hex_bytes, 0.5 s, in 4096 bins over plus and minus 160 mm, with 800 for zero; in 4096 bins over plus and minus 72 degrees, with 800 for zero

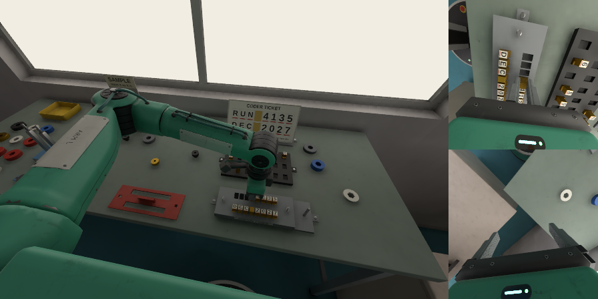R 601 335 197, 0 100 -1, -70 1 71, 110. L 91 515 297, 0 100 0, 18 0 98, 15. Base. Camera 566, 0 72 70, 100 0 0

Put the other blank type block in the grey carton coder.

800800800800800800000800800887800800800EAE800800800
